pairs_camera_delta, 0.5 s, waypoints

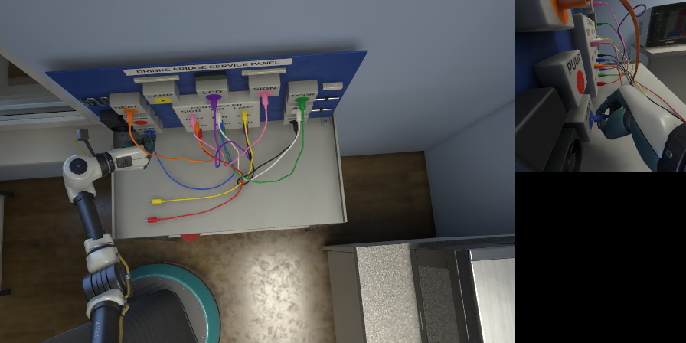R -317 -99 1214, 25 -54 80, 97 16 -19, 0, tips 7 41 121, 16 59 127, 6 45 63, -10 43 56, -22 41 51. Base. Camera 1270, 0 -18 -98

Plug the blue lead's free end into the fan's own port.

position x=-2 y=+2 z=+1 rotation rx=-0.1 ry=-0.9 rz=-1.9 thumb thumb_x=+14 thumb_y=+21 thumb_z=-9 index index_x=+5 index_y=-30 index_z=-14 middle middle_x=+0 middle_y=+0 middle_z=+1 ring ring_x=+0 ring_y=+0 ring_z=+0 little little_x=+0 little_y=+0 little_z=+0 | base forward=+0 left=+0 turn_left=+0.0
